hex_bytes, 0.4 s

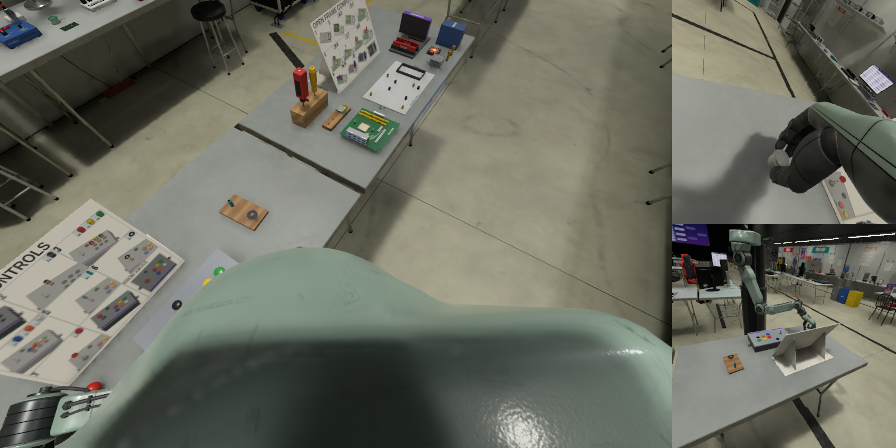R -616 755 -148, 0 100 0, -97 0 -26, 26, tips 20 32 149, 31 77 150, 8 77 150, -13 50 69. Base. Camera 1616, 0 89 46, 100 0 0

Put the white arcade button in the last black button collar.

4805A96908447F6853E6A80080080080080080080080080080080D7F6800800800
